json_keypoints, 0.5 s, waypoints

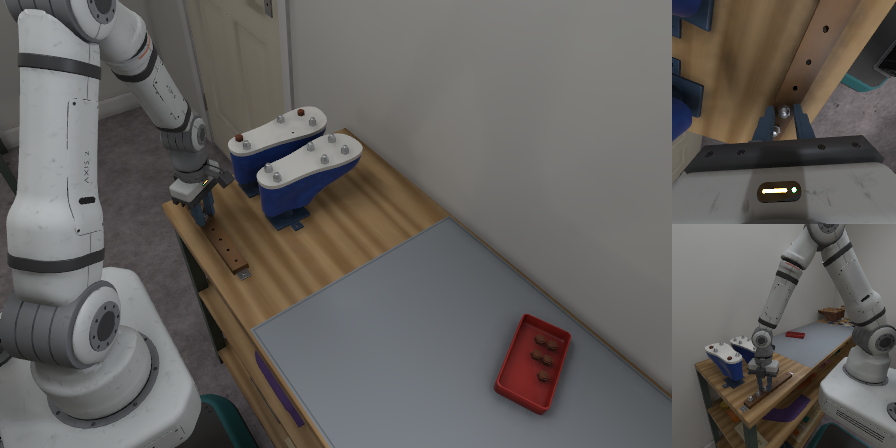R 351 294 32, 0 0 -100, -86 -51 0, 27. Base. Camera 148 -484 810, 40 55 -73, 82 -57 2
{"arm": {"points": [351.0, 294.3, 152.5, 371.4, 306.0, 32.5, 331.2, 282.3, 32.5]}, "base": [0.0, 0.0, 0.000]}

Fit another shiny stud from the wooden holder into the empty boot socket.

{"arm": {"points": [351.9, 294.7, 150.5, 359.9, 299.3, 30.4, 342.7, 289.0, 30.6]}, "base": [0.2, 0.0, 0.000]}
